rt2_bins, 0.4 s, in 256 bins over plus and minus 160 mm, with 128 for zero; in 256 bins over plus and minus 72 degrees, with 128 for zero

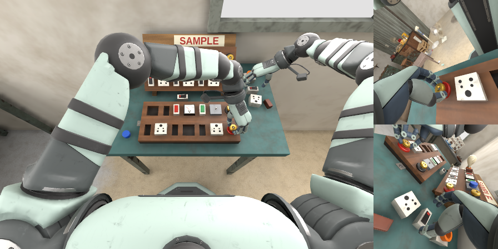R 561 -282 54, 0 1 -100, 4 100 1, 60, tips 12 3 105, 20 75 105, 5 75 105, -8 34 55. L 368 -169 53, 0 0 -100, 82 57 0, 16, tips 15 -25 104, 20 -53 105, 5 -54 105, -8 -34 49. Base. Head 0 63. Camera 118 -2 570, 45 0 -89, 0 -100 0

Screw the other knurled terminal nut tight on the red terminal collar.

0 128 128 128 128 128 128 65 128 128 128 128 128 128 128 128 128 128 128 128 128 128 129 128 128 125 250 128 126 127 128 129 128 128 129 127 128 128 128 128 128 128 128 128
